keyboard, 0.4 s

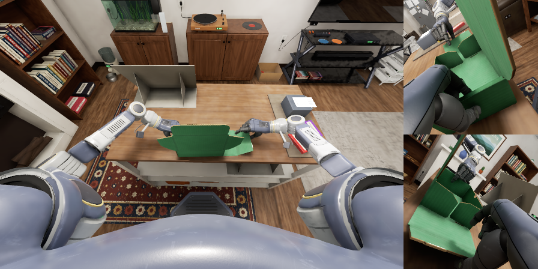R 213 613 362, -52 85 6, -84 -52 14, 40, tips 15 8 124, 15 84 125, 6 44 74, -10 40 66, -22 39 60. L -122 611 331, 22 96 -16, -98 22 -3, 0, tips 17 -37 123, 17 -55 124, 6 -46 62, -10 -43 56, -22 -42 51. Base. Head 0 60. Camera 1483, 0 86 51, 100 0 0

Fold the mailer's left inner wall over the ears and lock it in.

R> a30 r53 w1 k5 q1 j2 x1
